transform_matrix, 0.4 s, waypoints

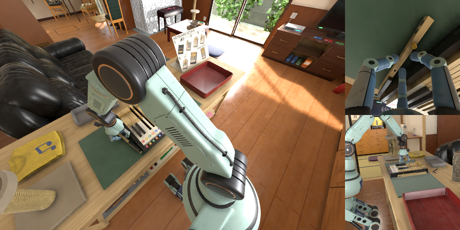R 451 170 42, 0 1 -100, 17 -98 0, 31, tips 0 -17 146, 23 13 147, -23 13 147. Base. Camera 29 159 673, 41 -40 -82, -70 -71 0
matrix: 0.985 0.173 0.003 0.451 0.173 -0.985 0.006 0.170 0.004 -0.005 -1.000 0.042; gripper: 0.031; thumb: 0.000 -0.017 0.146; index: 0.023 0.013 0.147; middle: -0.023 0.013 0.147
base: 0.000 0.000 0.000

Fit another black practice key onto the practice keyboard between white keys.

matrix: 0.985 0.173 0.010 0.450 0.172 -0.985 0.012 0.170 0.012 -0.010 -1.000 0.033; index: 0.024 0.013 0.147
